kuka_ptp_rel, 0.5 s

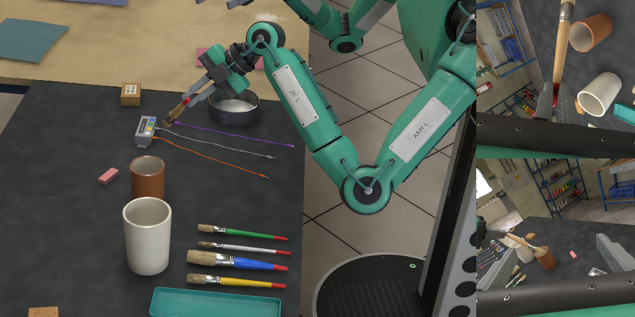R joints 15 29 -4 127 -124 53 3, 596 -197 1215, 77 62 -14, 59 -78 -23, 110. L joints 41 21 -30 113 15 -96 95, 680 181 1160, 74 1 -67, -59 50 -64, 8. Torso joints 776. Camera 776 1639 2038, -11 -81 -58, -99 11 5

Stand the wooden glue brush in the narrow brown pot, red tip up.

R: PTP_REL {A1 -0.08, A2 0.00, A3 0.01, A4 0.01, A5 0.00, A6 -0.06, A7 -0.05}
L: PTP_REL {A1 7.93, A2 2.34, A3 -7.76, A4 -6.59, A5 2.85, A6 3.69, A7 -15.74}
L: GRIP(1.1)
